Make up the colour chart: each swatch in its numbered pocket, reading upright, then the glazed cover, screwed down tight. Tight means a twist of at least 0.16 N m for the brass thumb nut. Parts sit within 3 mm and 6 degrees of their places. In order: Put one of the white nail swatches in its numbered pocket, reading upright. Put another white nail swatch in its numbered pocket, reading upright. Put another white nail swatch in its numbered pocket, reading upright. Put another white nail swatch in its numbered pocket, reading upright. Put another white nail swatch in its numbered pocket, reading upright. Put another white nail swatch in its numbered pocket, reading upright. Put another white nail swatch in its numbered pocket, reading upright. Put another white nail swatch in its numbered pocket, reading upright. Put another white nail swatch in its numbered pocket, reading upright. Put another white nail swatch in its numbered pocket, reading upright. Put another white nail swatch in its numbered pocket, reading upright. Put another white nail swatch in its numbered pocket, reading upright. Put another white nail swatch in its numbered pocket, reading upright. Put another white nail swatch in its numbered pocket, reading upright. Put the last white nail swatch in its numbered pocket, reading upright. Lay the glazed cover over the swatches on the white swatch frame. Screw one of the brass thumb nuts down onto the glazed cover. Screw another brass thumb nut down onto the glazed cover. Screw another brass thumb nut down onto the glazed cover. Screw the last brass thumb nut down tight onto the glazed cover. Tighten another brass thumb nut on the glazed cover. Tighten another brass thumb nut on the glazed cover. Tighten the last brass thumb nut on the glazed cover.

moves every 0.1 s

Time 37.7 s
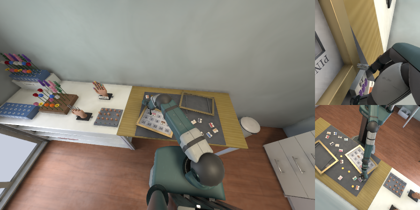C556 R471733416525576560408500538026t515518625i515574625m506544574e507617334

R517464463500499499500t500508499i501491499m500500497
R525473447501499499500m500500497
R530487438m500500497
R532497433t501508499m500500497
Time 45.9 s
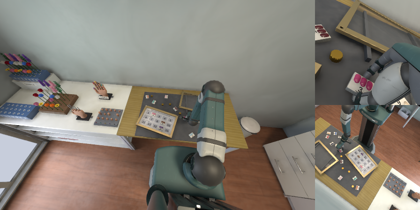C556 R568737372479597515555499583017t515524624i515569626m507544566e567599339

R502503494522532523500m500501497
R502503494525528522500
R502504494525522519500
R501504495522516515500
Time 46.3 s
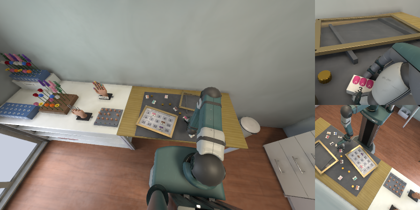C556 R568737372465579550582500558018t515524624i515569626m507545563e569613340

R501502497514509508500
R500499499506503503500
R498490500
R492480501500498499500
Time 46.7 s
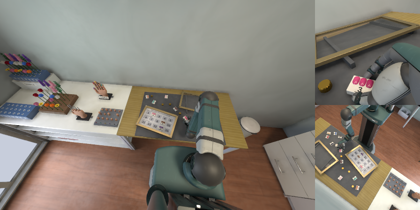C556 R568736371463566566587500549018t516524625i515569626m507545563e569618340

R477469503498493498500
R460464506496487497500
R443472508494482495500
R432485509494478495500
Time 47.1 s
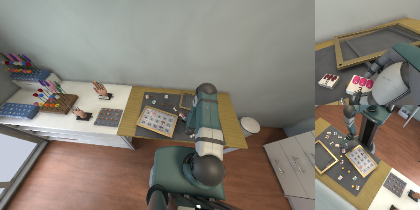C556 R554724373456570556579499562018t516524625i515569626m507545563e559603342

R426495510494477494500
R425498510494477494500
R425500510495477494500
R426503509495477494500
